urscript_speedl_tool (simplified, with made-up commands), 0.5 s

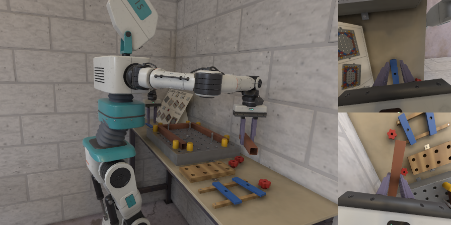R 354 300 906, 3 100 1, -99 3 12, 30. L -116 378 1537, 0 100 0, -90 0 -44, 37. Base. Camera 424, 1 19 98, 100 -3 0

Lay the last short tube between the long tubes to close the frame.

right: speedl(in_tool([-0.115, 0.181, -0.001, -0.02, 0.03, 1.12]), a=5)
right: rq_move(255)
left: speedl(in_tool([0.000, 0.000, 0.000, 0.00, 0.00, 0.00]), a=5)
left: rq_move(182)
set_base([0.000, 0.000, 0.000])
